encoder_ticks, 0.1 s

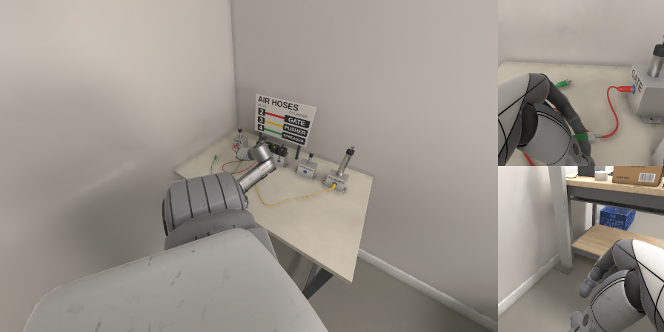R joints -6 32 -21 135 -1 -75 87, 505 -271 910, 37 44 -82, 77 -64 0, 10, tips 17 32 122, 18 70 124, 7 47 80, -11 44 72. L joints -5 35 24 89 -16 -91 130, 331 818 870, 33 48 -81, 81 -59 -2, 0, tips 18 -38 122, 19 -61 123, 7 -48 68, -11 -47 60. Torso joints 776. Base. Head 70 41. Camera 81 81 1483, 25 71 -66, 94 -34 0
1975,2406,1810,3586,2032,1200,3042,10,17,32,122,18,70,124,7,47,80,-11,44,72,1988,2443,2322,3061,1863,1012,3524,0,18,-38,122,19,-61,123,7,-48,68,-11,-47,60,776,0,0,2048,2847,2517

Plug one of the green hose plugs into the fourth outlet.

1974,2406,1810,3584,2031,1203,3042,10,16,31,122,17,70,124,7,47,80,-11,44,72,2000,2428,2278,3094,1852,1003,3520,0,21,-62,110,24,-38,108,7,-48,67,-11,-47,60,777,0,0,2048,2846,2517
